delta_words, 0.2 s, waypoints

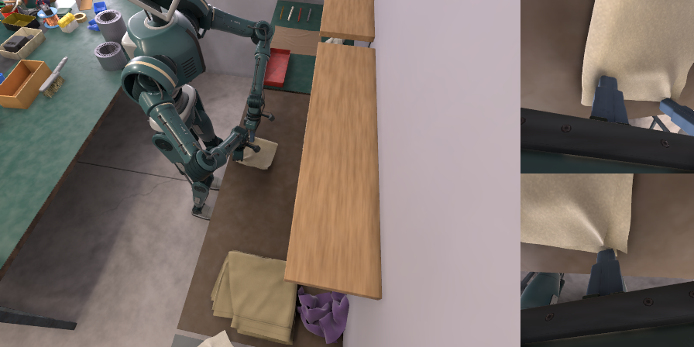R -110 1130 787, -12 98 12, 0 13 -99, 0. L -40 1126 899, -8 95 -30, -25 -31 -92, 0. Base. Camera 1929, 0 85 53, 100 0 0

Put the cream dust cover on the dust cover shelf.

R right 2 up 15 away 2 tipaway 0 L open 1 B500500500
